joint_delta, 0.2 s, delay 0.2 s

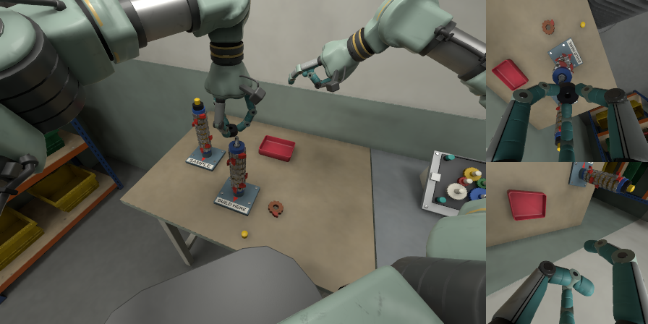R joints 114 76 -92 104 117 -76 29, 547 -403 309, 65 27 -71, 66 27 71, 55, tips 0 28 102, 34 19 147, -35 20 147. L joints 113 -13 -91 59 152 -118 68, 472 -155 274, 0 1 -100, -71 70 0, 27, tips 0 22 145, 18 -11 145, -18 -11 144. Torso joints 314. Base. Head -22 45. Camera 100 -35 550, 65 -26 -71, -38 -93 0

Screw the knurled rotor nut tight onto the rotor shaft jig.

R503497499496485494527501t500500499i500500500m500500500 L502482501486500503503485t500470482i468524472m531521475 B500500500 E501500
